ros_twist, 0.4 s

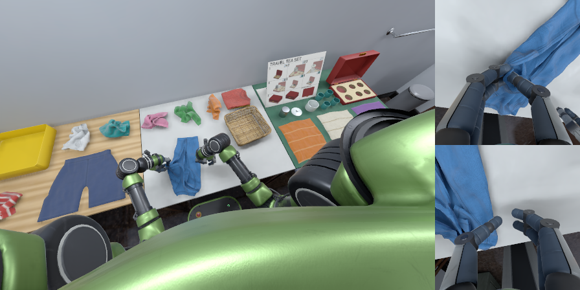R 374 -32 870, 0 0 -100, -18 -98 0, 16, tips 0 -18 145, 12 16 147, -12 16 146. L 417 189 861, 11 -19 -97, 40 -89 22, 0, tips 0 4 146, 12 -4 147, -12 -5 147. Base. Camera 91 -16 1658, 42 -12 -90, -27 -96 0

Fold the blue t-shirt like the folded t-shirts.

right_twist: {linear: {x: 0.000, y: 0.000, z: 0.000}, angular: {x: 0.00, y: 0.00, z: 0.00}}
right_gripper: {position: 0.016}
right_thumb: {thumb_x: 0.000, thumb_y: 0.000, thumb_z: 0.000}
right_index: {index_x: 0.000, index_y: 0.000, index_z: 0.000}
right_middle: {middle_x: 0.000, middle_y: 0.000, middle_z: 0.000}
left_twist: {linear: {x: 0.012, y: 0.072, z: -0.052}, angular: {x: -0.22, y: -0.16, z: -0.29}}
left_gripper: {position: 0.000}
left_thumb: {thumb_x: 0.000, thumb_y: 0.000, thumb_z: 0.000}
left_index: {index_x: 0.000, index_y: 0.000, index_z: 0.000}
left_middle: {middle_x: 0.000, middle_y: 0.000, middle_z: 0.000}
cmd_vel: {linear: {x: 0.000, y: 0.000}, angular: {z: 0.000}}
